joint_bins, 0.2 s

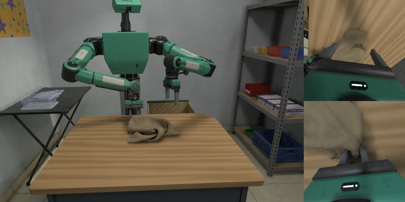R joints 75 10 -111 107 -136 80 -72, 483 47 831, 42 0 -91, 1 -100 1, 34. L joints 61 46 -58 104 72 -104 -25, 581 260 986, 0 0 -100, 97 25 0, 110. Torso joints 686. Base. Camera 1657 87 1347, -95 6 -32, 6 100 -2

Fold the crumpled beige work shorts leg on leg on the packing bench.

128 128 128 128 128 128 128 55 128 128 128 128 128 128 128 255 128 128 128 128
